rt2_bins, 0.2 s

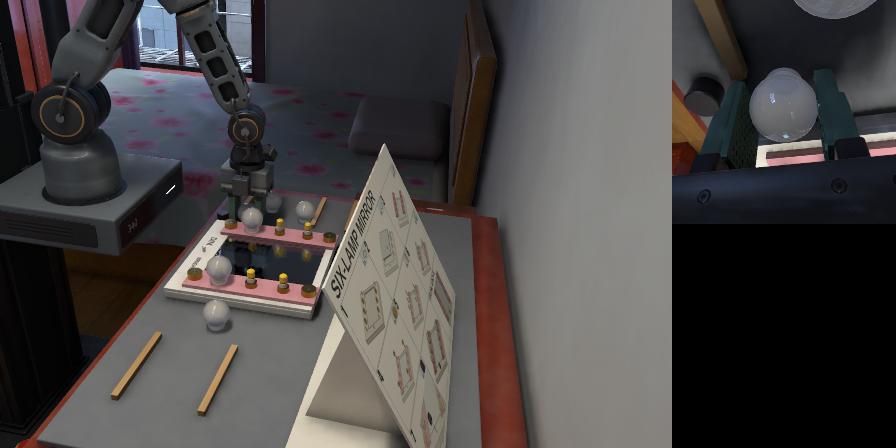R 371 74 36, -1 0 -100, 100 0 -1, 40. Base. Camera 716 -966 599, -13 87 -47, 98 18 6

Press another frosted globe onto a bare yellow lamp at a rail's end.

0 128 128 128 128 128 128 171 128 128 128
